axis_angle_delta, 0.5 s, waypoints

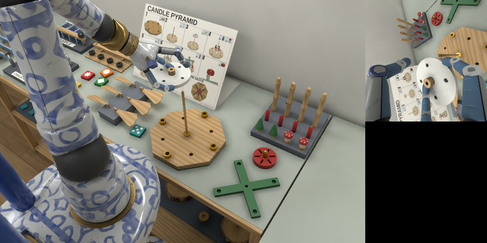R 450 70 282, 50 -49 -71, -37 63 -69, 74, tips 0 -44 147, 40 23 147, -40 23 147. Base. Camera -122 -447 879, 52 46 -72, 60 -80 -8

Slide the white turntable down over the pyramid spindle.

position: -2.5 -5.2 -0.2; rotation: -0.53 -0.60 -0.60 1.2; gripper: 6.0; thumb: 0.0 0.0 0.0; index: -2.2 -0.4 -0.5; middle: 2.1 -0.4 -0.4
base: 0.0 0.0 0.0
